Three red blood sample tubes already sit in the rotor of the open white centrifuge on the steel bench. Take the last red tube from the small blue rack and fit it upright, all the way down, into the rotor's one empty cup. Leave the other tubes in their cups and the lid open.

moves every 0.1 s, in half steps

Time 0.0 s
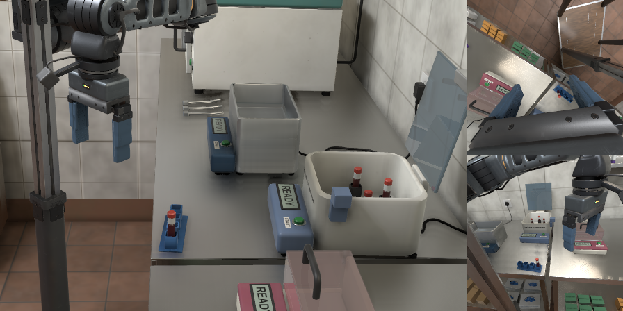C525 R455631529500600500424500564094e486583613

R497498500500500500460
R503504509500500500460
R509514524500500500460
R521528543
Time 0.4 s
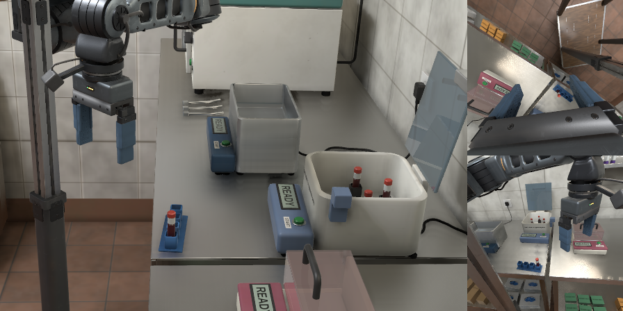C525 R456633533500600500424500564091e487584615

R531540559
R536548571500500500460
R539552573500500500464
R539554573
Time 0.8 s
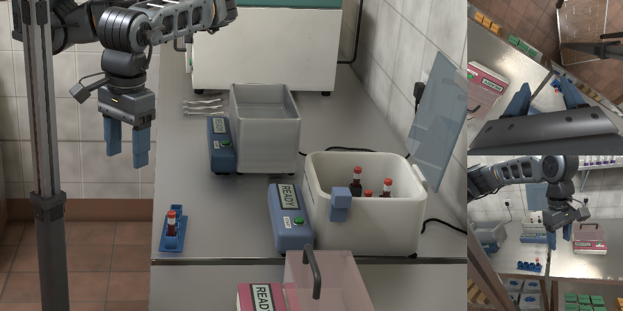C525 R464643547500600499424500565055e496589629

R537558572
R535560569
R533562568
R533564565501500499500
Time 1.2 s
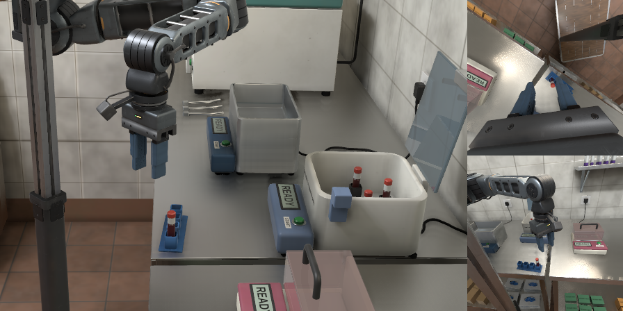C525 R472657562500600500424500565042e502595644

R533568562
R529568558
R527568552
R520558542
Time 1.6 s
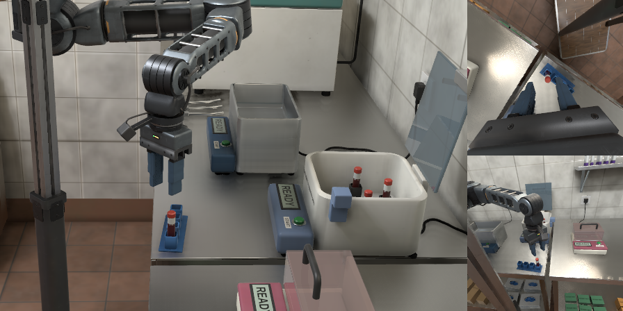C525 R478672573500600500424500565042e505603657

R513542529
R507522516
hold
hold
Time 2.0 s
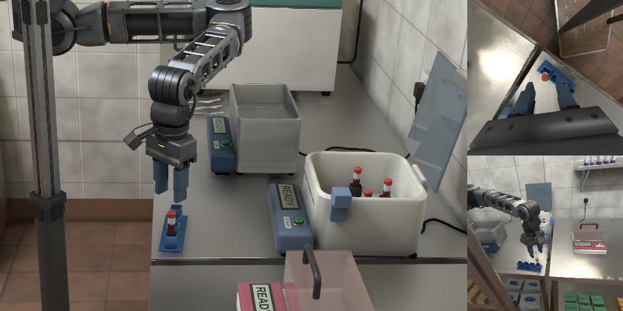C525 R480676576500600500424500565042e505607662

hold
hold
hold
R496496498
R496494498
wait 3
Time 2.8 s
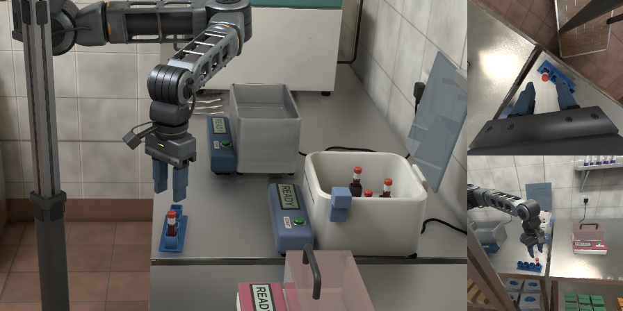C525 R480676576500600500424500565042e505606662

R499520501
R500544503
R501560501
R500562500
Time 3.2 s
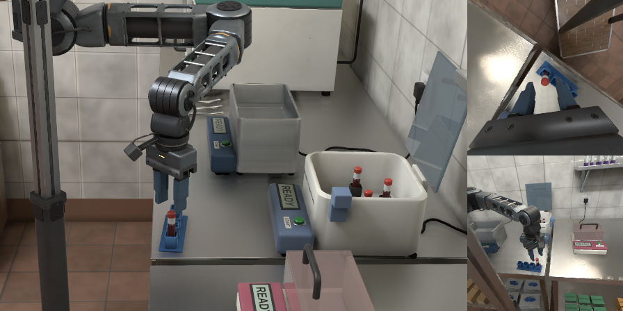C525 R480684577500600500424500565042e506611662

R499554499
R500538500
R499520501
hold
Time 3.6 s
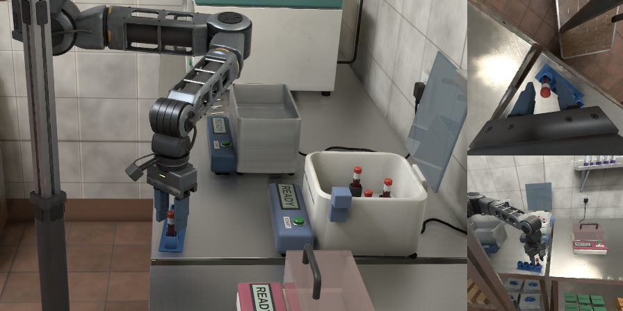C525 R480693577500600500424500565042e506616661

hold
hold
R499496499500500500470
hold
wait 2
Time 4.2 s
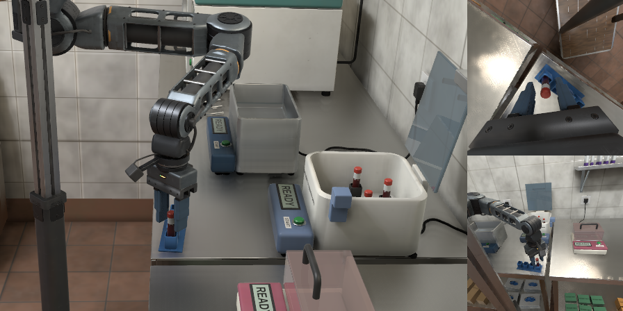C525 R480693577500600500424500565042e506616661

hold
hold
hold
hold
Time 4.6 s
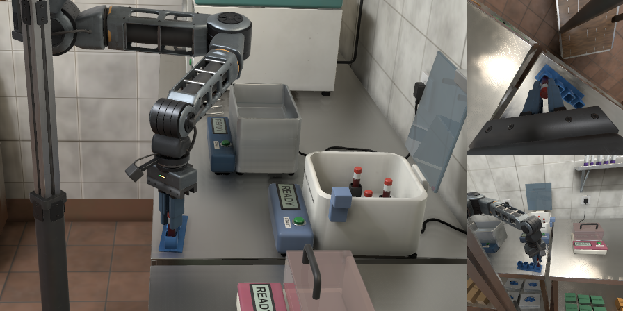C525 R480693577500600500424500565015e506616661

R497486500
R497468500500500500496
R499444501
R501424501
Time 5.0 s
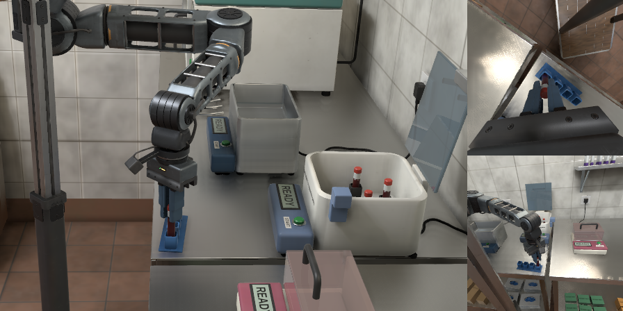C525 R480687577500600500424500565015e506613662

R514416503
R534418510e498462524
R560428518
R580444524
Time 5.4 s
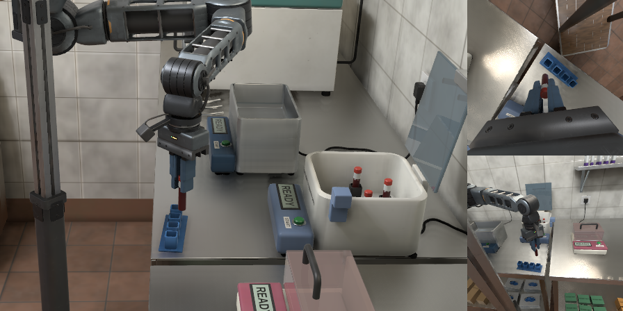C525 R488671579500600500424500565015e505605667

R593454526
R597460527
R600460527
R600462527
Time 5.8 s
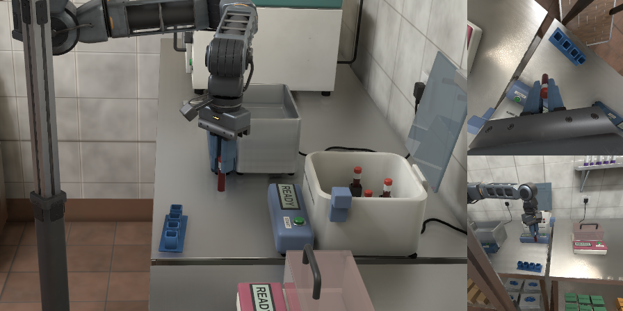C525 R508663585499600500424500565015e504601674

R600460527
R600462527
R601466529
R601470529
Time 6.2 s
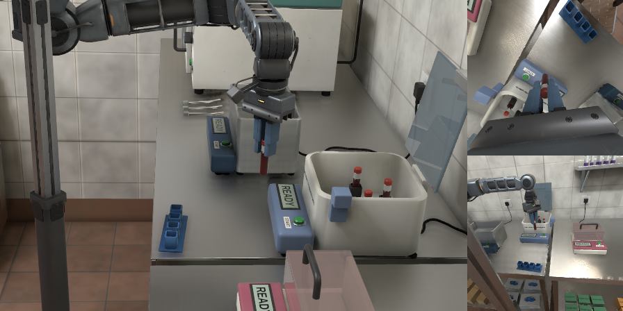C525 R529656591499600500424500565015e504598677

R601476529
R602482527
R602490527
R600496527
